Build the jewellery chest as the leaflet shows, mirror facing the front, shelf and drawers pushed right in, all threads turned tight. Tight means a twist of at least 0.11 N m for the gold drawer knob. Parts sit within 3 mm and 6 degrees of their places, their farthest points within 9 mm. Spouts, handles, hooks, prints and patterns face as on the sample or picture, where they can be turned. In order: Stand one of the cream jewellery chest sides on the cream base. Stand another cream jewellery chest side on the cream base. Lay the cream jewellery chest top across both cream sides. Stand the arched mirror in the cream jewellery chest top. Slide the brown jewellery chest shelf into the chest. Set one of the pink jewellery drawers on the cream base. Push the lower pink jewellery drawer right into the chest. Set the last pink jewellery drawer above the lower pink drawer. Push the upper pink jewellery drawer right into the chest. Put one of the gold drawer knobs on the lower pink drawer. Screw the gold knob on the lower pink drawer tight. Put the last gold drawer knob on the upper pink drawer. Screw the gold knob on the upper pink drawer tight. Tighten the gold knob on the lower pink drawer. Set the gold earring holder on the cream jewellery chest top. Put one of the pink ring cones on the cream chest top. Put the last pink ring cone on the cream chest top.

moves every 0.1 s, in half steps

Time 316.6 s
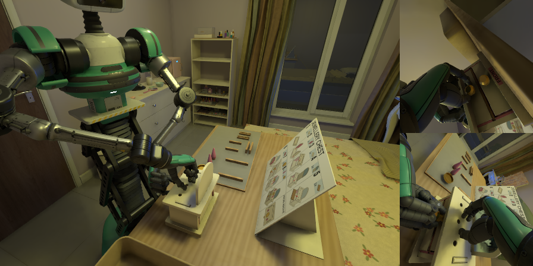C527 R489609374533593486559491580023t514528624i523566625m506566625r490541566l479539559e386533347 L475621381592505461539501592004t506466625i525438626m507456569r490459563l479460556e480570481

Rt506492502 Lt502491499i500510497
Lt498496499i501506498
Lt494501499i503500499
Lt494502499i503499499
Lt498505500i499496500
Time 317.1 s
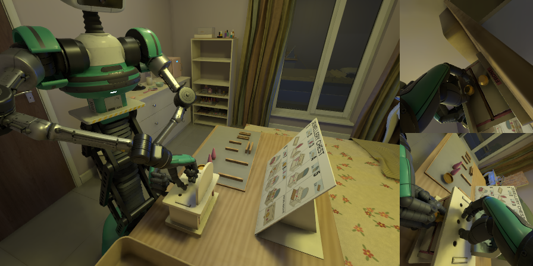C527 R489609374533593486559491580023t514527624i523566625m506566625r490541566l479539559e386533347 L475621381592505461539501592003t503465625i530439625m507456569r490459563l479460556e480570481

Lt504508499i492493500
Lt510509499i487493500
Lt510507500i487495500
Lt500499501i501501501m500500501
Lt502501500i497500500m500501505r500500502l500500502
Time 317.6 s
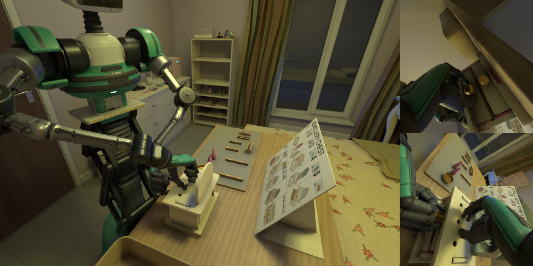C527 R489609374533593486559491580023t514528624i523566625m506566625r490541566l479539559e386533347 L475621381592505461539501592016t512474625i518431626m507456569r490459563l479460556e480570481

Lt503501500r500501503l500501503
hold
Lt502503500i498499500
Lt500504500i499496500
hold
